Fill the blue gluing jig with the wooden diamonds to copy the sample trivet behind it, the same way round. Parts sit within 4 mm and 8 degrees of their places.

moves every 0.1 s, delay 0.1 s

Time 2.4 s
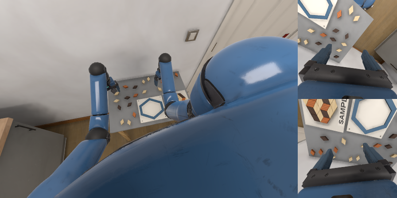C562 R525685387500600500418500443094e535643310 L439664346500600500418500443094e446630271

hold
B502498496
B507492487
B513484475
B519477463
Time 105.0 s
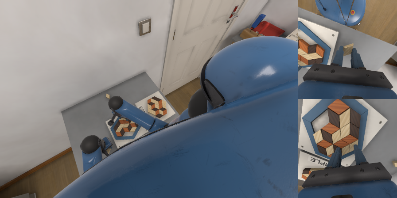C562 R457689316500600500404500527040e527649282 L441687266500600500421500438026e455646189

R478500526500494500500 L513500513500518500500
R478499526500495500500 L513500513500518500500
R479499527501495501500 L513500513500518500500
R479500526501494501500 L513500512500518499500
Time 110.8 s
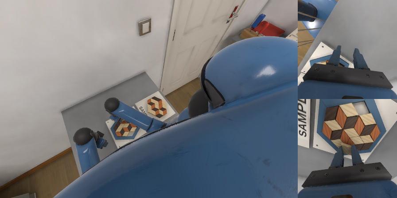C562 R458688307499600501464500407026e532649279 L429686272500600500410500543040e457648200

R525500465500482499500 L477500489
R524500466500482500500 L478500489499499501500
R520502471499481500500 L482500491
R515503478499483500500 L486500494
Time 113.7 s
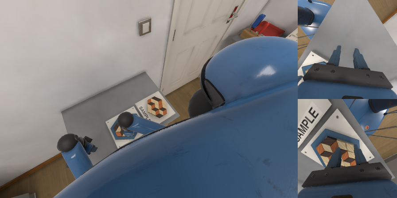C562 R479686295500600499503499400040e553648272 L416687266500600500409500542040e459648202

R537500533501501500500
R537500533
R536500534501501499500
R536500534
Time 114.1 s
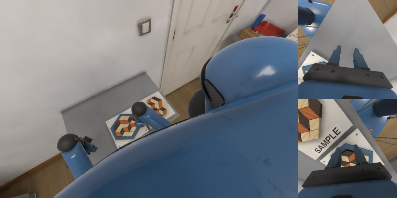C562 R493686308499600499502499400040e556647263 L416687266500600500409500542040e459648202

R537500534501501499500
R537501534
R534500531501501499500
R528500526
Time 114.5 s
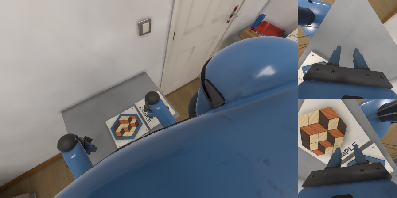C562 R510686324499600500501500400040e550647258 L416687266500600500409500542040e459648202

R518500517501501499500
R508500508
hold
hold
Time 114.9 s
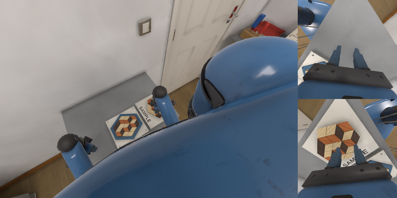C562 R515687329500600500500500400040e547647258 L416687266500600500409500542040e459648202

hold
hold
hold
hold
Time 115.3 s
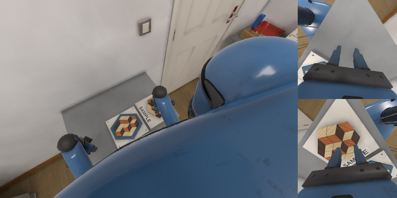C562 R515687329500600500500500400040e547647258 L416687266500600500409500542040e459648202

hold
hold
hold
hold
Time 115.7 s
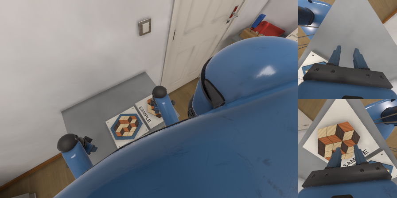C562 R515687329500600500500500400040e547647258 L416687266500600500409500542040e459648202

hold
hold
hold
hold
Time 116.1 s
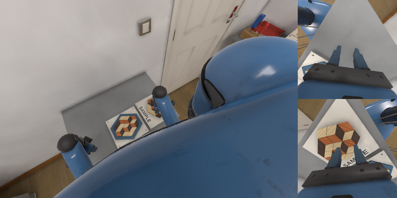C562 R515687329500600500500500400040e547647258 L416687266500600500409500542040e459648202

done
